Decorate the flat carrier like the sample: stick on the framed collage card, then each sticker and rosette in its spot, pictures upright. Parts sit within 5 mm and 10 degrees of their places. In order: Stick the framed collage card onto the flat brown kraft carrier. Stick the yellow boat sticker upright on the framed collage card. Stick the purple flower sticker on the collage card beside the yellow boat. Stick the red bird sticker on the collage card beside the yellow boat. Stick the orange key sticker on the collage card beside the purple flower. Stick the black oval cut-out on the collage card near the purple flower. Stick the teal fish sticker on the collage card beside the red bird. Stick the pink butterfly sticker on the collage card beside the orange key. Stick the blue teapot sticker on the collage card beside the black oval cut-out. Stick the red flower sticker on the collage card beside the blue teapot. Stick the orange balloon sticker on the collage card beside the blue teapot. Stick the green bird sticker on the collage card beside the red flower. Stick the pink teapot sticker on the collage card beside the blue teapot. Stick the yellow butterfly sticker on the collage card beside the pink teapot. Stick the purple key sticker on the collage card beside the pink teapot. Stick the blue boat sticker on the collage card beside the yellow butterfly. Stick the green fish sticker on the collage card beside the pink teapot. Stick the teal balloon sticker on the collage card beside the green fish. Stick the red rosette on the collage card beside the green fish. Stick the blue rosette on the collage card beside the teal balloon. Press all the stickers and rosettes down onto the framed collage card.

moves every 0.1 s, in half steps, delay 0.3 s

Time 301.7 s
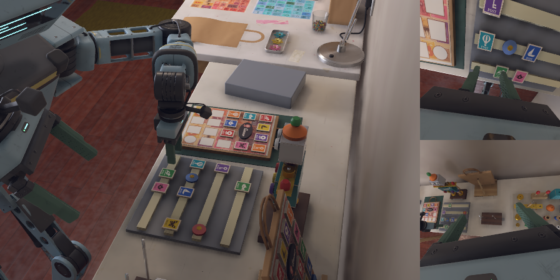C539 R451631379565576502497505400110e345624376 L470727506500600500474500403045e469682585

hold
hold
hold
L499514502
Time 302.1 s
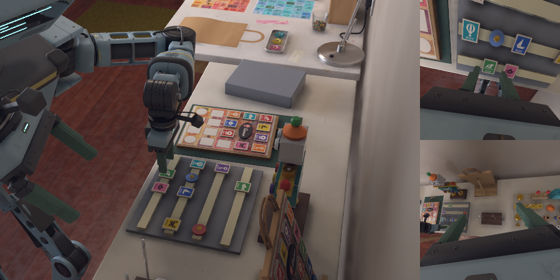C539 R451631379565576502497505400110e345624376 L466728501500600500474500403045e472683577

L499528502500502500500
L499532502
L499528502
L500520500
L500514500
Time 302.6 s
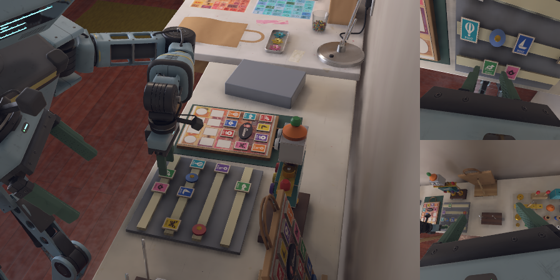C539 R451631379565576502497505400110e345624376 L466731501500600500474500403045e472685578

hold
hold
L500500500498500499484
hold
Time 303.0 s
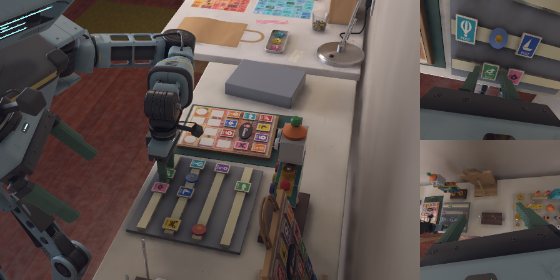C539 R451631379565576502497505400110e345624376 L466736501500600500474500404045e471687578

hold
hold
hold
L500500500499500502494
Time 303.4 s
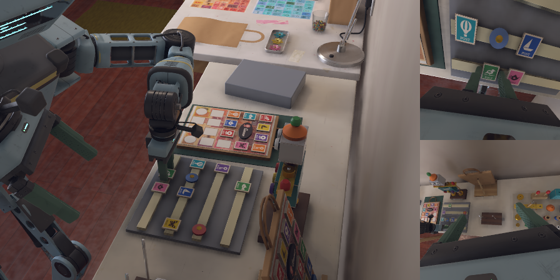C539 R451631379565576502497505400110e345624376 L466736501500600499474500404033e471687579

hold
hold
L501488498
L502478501
L511466509
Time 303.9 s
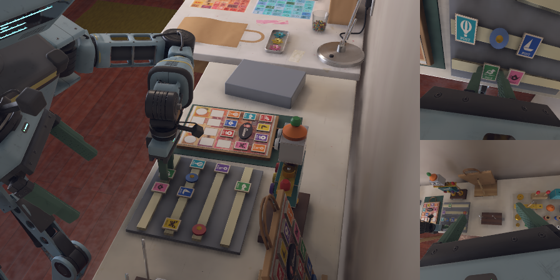C539 R451631379565576502497505400110e345624376 L466736501500600499474499404033e471687579

L525462519
L547472537502498501500
L566486554
L578496563501498498500
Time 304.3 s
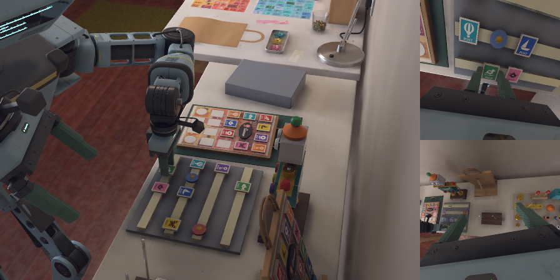C539 R451631379565576502497505400110e345624376 L466733501500600499473499404033e471685580

L581500566501498498500
L584500568500496500500e478482543
L584500568
L578504563501498498500
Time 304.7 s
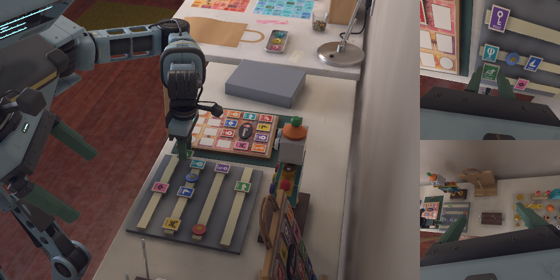C539 R451631379565576502497505400110e345624376 L480728512500600500475499403033e467682589

L568508554
L546512536
L525512519
L508506508
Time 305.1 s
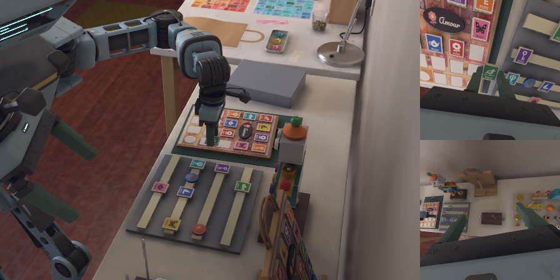C539 R451631379565576502497505400110e346624376 L498728527500600499477499403033e463679596

L501502503
hold
hold
L498512499
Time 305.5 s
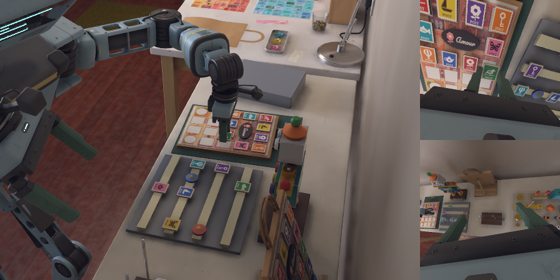C539 R451631379565576502497505400110e346624376 L504730533500600500477500403033e462680597

L498526499500498500500
L497530501
L499526502
L500518500
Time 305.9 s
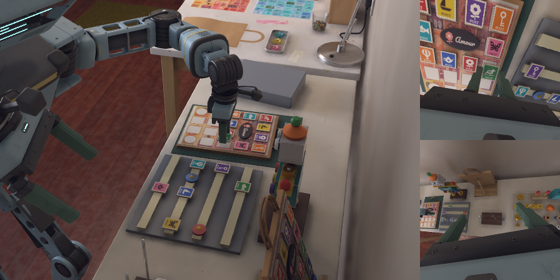C539 R451631379565576502497505400110e346624376 L504732533500600500477500403033e462680598

L500512500
hold
hold
L500502500
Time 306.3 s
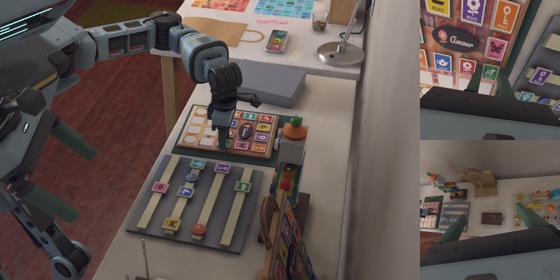C539 R451631379565576502497505400110e346624376 L504737533500600500478500402033e461681598

L500500500500500500510
L500500500500500500504
hold
hold
hold
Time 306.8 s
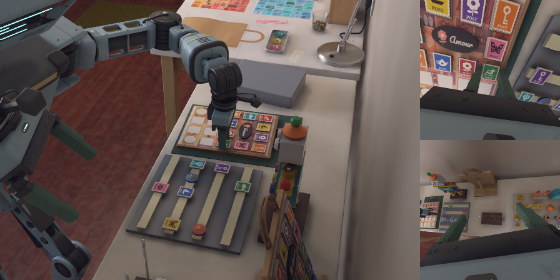C539 R451631379565576502497505400110e346624376 L504737533500600499478499402041e461681598

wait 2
L500490500
L499476497
L494462493
L485456483502500501503
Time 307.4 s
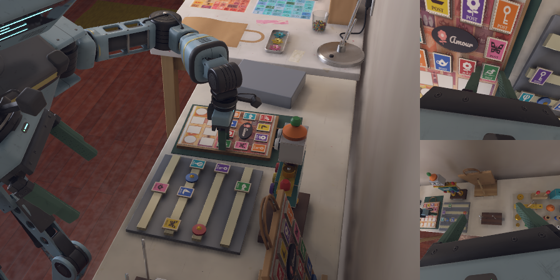C539 R451631379565576502497505400110e346624376 L504737533500600499478500402037e461681598

L464466461500502500500
L445480440e514496478
L432492428e521500465
L426500422499502502500e525508456
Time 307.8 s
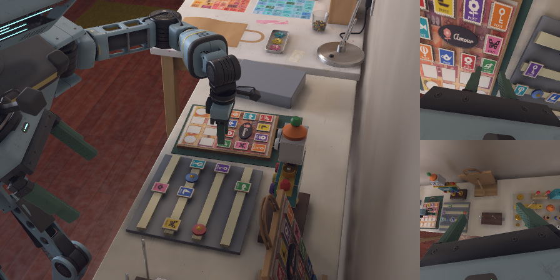C539 R451631379565576502497505400110e346624376 L503731532500600500478500402037e462680597

L425504421e528512449
L426498422500502500504
L426498424
L425500421500502500500
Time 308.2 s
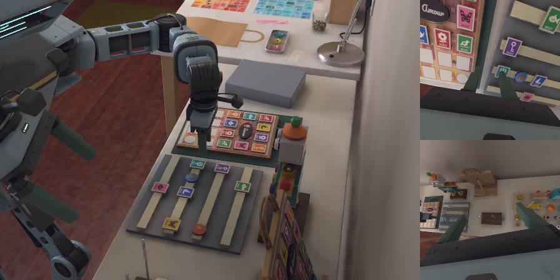C539 R451631379565576502497505400110e345624376 L491727518500600500477500403040e466681590

L429504425499502502500
L437506433499502502500e518510430
L456506454e512502451
L477506473
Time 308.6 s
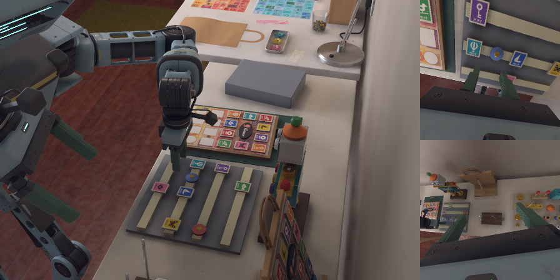C539 R451631379565576502497505400110e345624376 L472727499500600500475500403044e473683575

L489504489
hold
L500500500
hold
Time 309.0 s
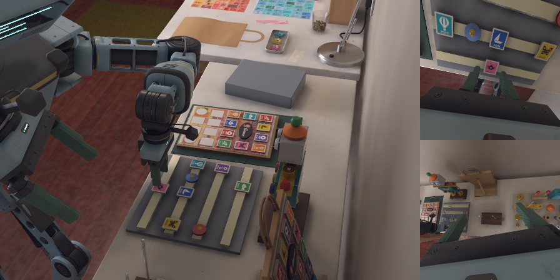C539 R451631379565576502497505400110e345624376 L463728488500600500474500403044e476685564

hold
L502514501
L502528501500502500500
L499532502
L500528500
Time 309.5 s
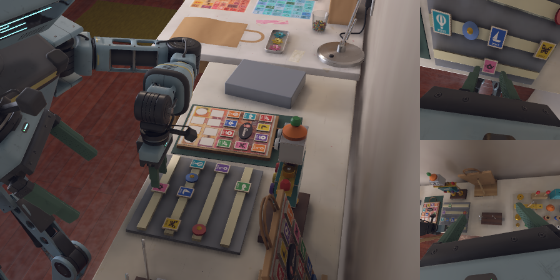C539 R451631379565576502497505400110e345624376 L462729488500600500474500403044e476685563

L498520499
L500512500
L500506500
hold
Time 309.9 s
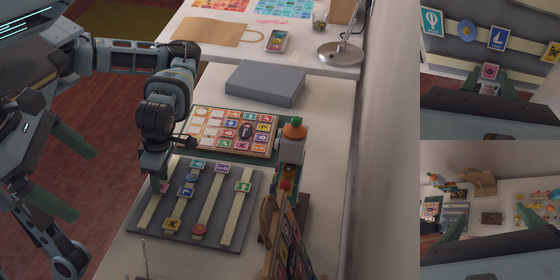C539 R451631379565576502497505400110e345624376 L462735488500600500473500404044e475688564

hold
L500500500500500500485
hold
hold
hold
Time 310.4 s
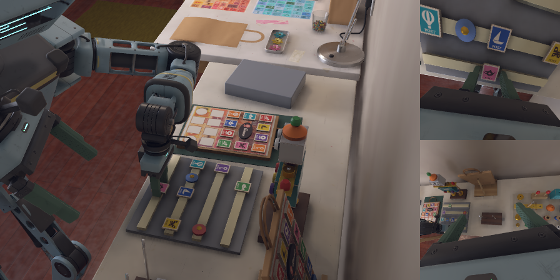C539 R451631379565576502497505400110e345624376 L462736488500600500473500404044e475689564

hold
L500500500500500500494
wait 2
L500490500
L500478500
L505466509
L512464522
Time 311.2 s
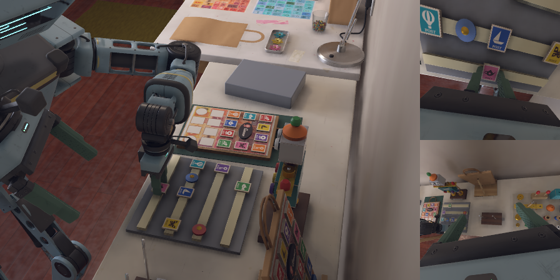C539 R451631379565576502497505400110e345624376 L462736488500600500473500404033e475689564

L524472547500498500500
L535484571
L543492585
L547498591500498500500
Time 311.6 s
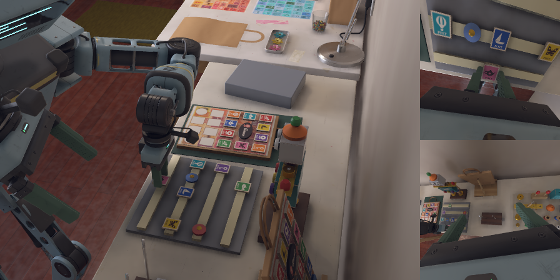C539 R451631379565576502497505400110e345624376 L463730490500600500473500404033e475686566

L548500594e459478589
L546500593e455474587
L547500595502498501500
L547500595
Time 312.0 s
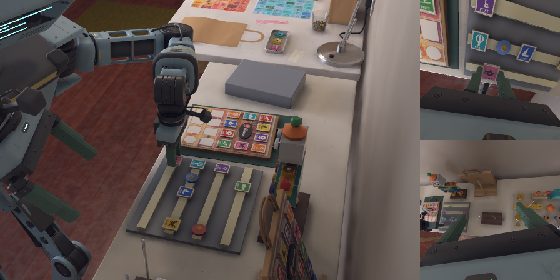C539 R451631379565576502497505400110e345624376 L471728505500600499474499403033e469683585

L548498594501498498500
L548500594
L548500594500498500500
L547502591
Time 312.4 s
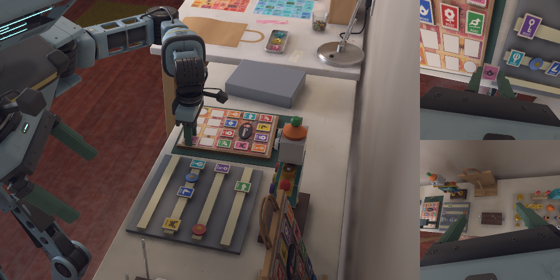C539 R451631379565576502497505400110e346624376 L482728528499600500476499403033e458678602

L542506580
L534510568503498499500
L521512543
L509512519
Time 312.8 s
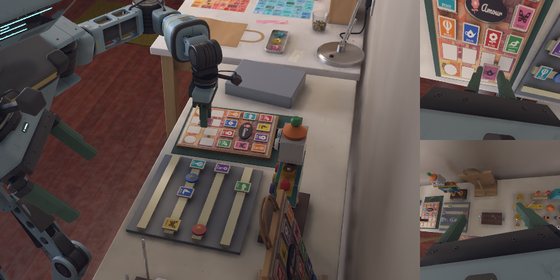C539 R451631379565576502497505400110e346624376 L492728549500600499477499403033e448675612

L504508506
hold
hold
hold
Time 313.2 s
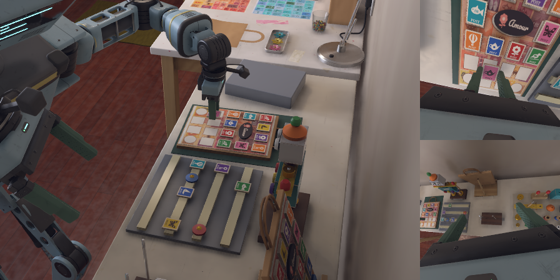C539 R451631379565576502497505400110e346624376 L497730559500600500478500402033e444673615

L500512500
L500524500
L500528500500502500500
L500526500
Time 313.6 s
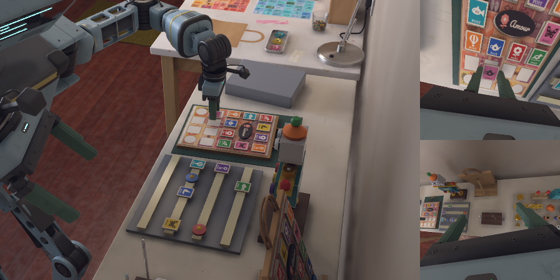C539 R451631379565576502497505400110e346624376 L498731559500600500478500402033e444674615

L501518498
L500512500
hold
hold
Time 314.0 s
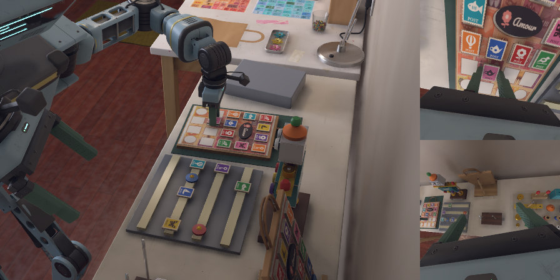C539 R451631379565576502497505400110e346624376 L498737559500600500477500403033e444674615

L500502500
L500500500500500500510
L500500500500500500504
hold
hold
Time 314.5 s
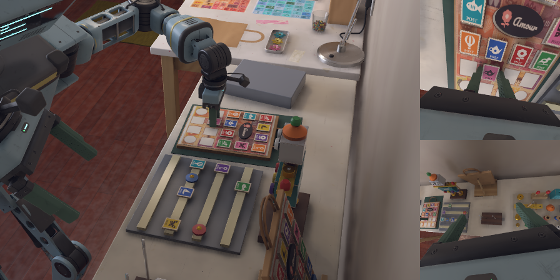C539 R451631379565576502497505400110e346624376 L498737559500600500477500403033e445674615

hold
hold
L500490500
L498478499
L498462495
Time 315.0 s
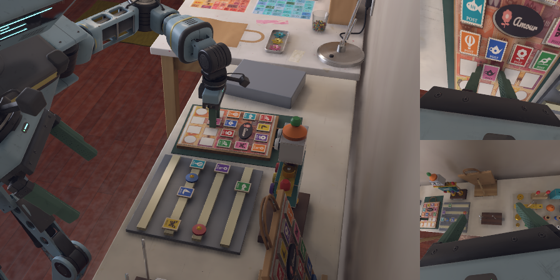C539 R451631379565576502497505400110e346624376 L498737559500600500477500403037e445674615

L496454483
L491462459
L484478435500500500503
L478490413e544510462
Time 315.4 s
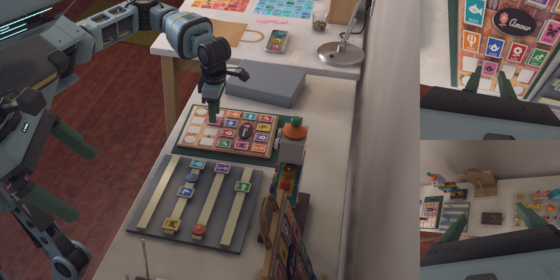C539 R451631379565576502497505400110e346624376 L497731558500600500477500403037e444674615

L473498398
L471500393500502500500
L471502393
L472500395
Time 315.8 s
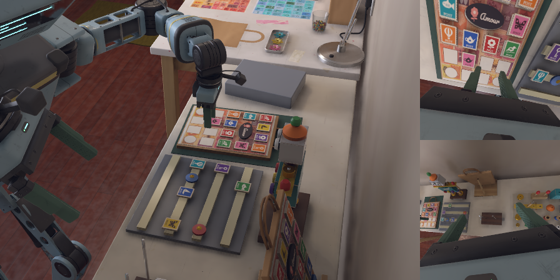C539 R451631379565576502497505400110e346624376 L494727542500600500477500403040e451675610

L473500398498502499503
L472500400e544508421
L473502398
L474502396
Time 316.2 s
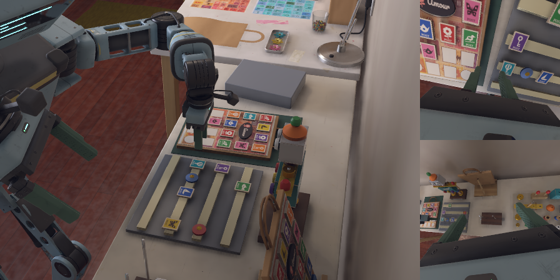C539 R451631379565576502497505400110e345624376 L487727519500600500476500403041e463680595

L472502395
L470500394499502502500
L469500392499502502503
L473500393e511500396
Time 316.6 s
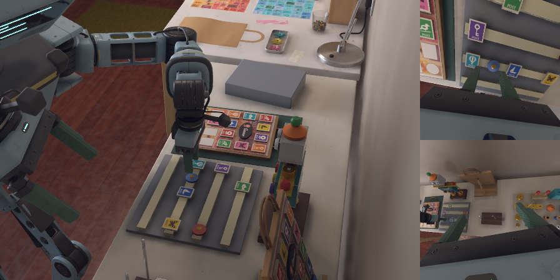C539 R451631379565576502497505400110e345624376 L482727496500600500475500403043e473683575

L473500398498502499500
L474502407
L476504416
L483506441
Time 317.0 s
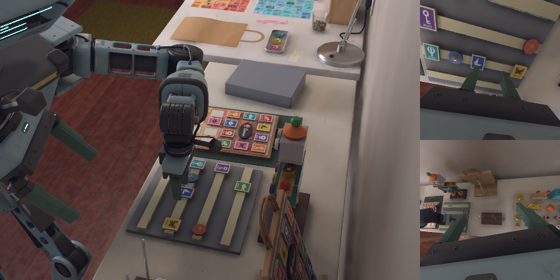C539 R451631379565576502497505400110e346624376 L476727475499600500475500403046e477684552

L492508466
L497506486
hold
hold
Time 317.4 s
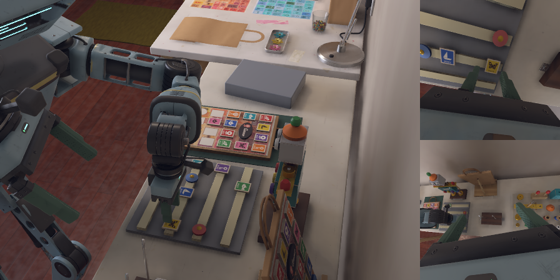C539 R451631379565576502497505400110e346624376 L471728457500600500474500403046e476685534

hold
L500514500
L499528502
L499532502
L502528501501502498500
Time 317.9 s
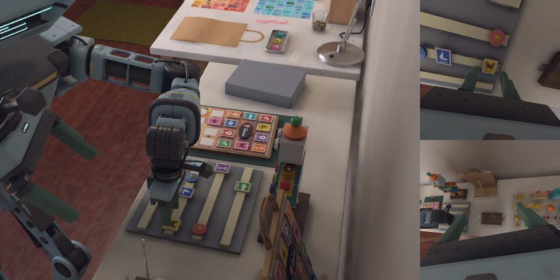C539 R451631379565576502497505400110e346624376 L471728456500600499474499403046e476686533

L500520500
L500512500500500500500
hold
hold
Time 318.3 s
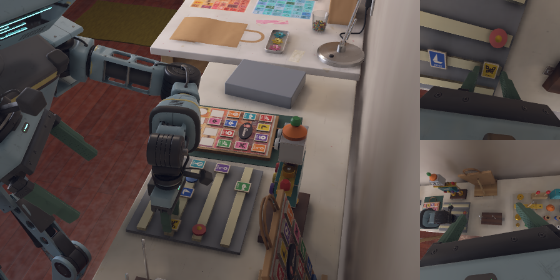C539 R451631379565576502497505400110e346624376 L471734456500600500473500404046e475689533

L500500500500500500483
hold
hold
hold
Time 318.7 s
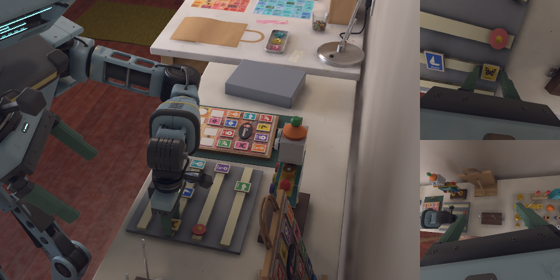C539 R451631379565576502497505400110e346624376 L471736456500600500473500404046e475690533

hold
L498500499500500500494
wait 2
L500490500
L501480503e504482502
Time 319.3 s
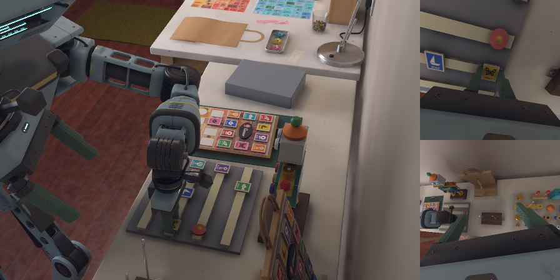C539 R451631379565576502497505400110e346624376 L471736456500600500473500404033e475690533

L504466510
L509460525
L514470554
L522484578
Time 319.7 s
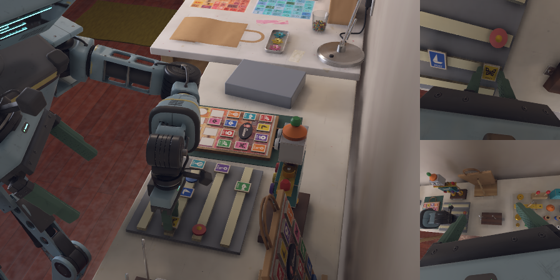C539 R451631379565576502497505400110e346624376 L471733456500600500473500404033e475688533

L526496593502498501500
L528498600
L527500602500498500500
L528500605e486488607
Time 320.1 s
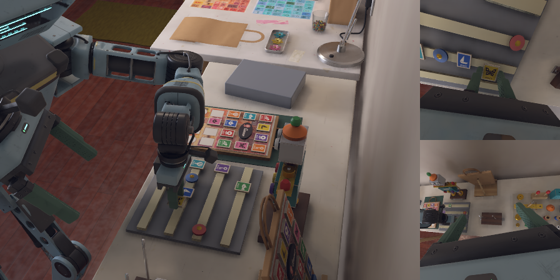C539 R451631379565576502497505400110e346624376 L475728470500600500474500404033e477685544

L530500606
L530500606502498501500
L528500605
L529500603
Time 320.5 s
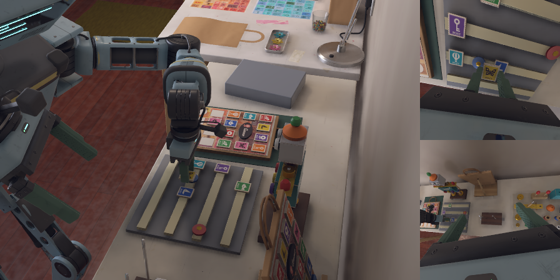C539 R451631379565576502497505400110e346624376 L481728493501600499475500403033e475684567

L529500603500498500500
L527498602
L527500602
L528500600502498501500
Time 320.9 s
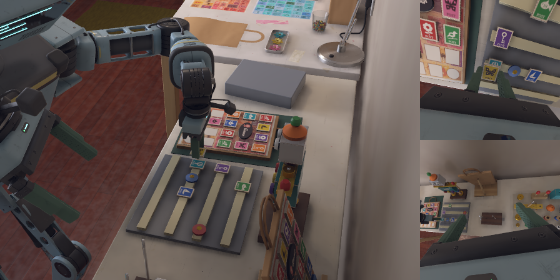C539 R451631379565576502497505400110e346624376 L487728516500600500476500403033e467682588

L525504591
L522510576
L514514549
L505512524
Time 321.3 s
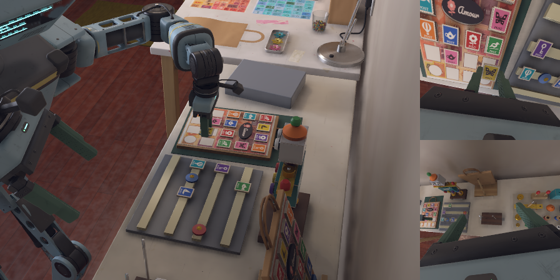C539 R451631379565576502497505400110e345624376 L492728538500600500477500403033e456678604

L501508507
hold
hold
hold
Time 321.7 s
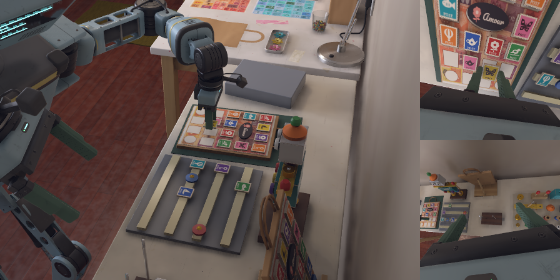C539 R451631379565576502497505400110e345624376 L495730547500600500477500403033e450676610

L500512500
L500524500
L500528500
L500526500
L500518500
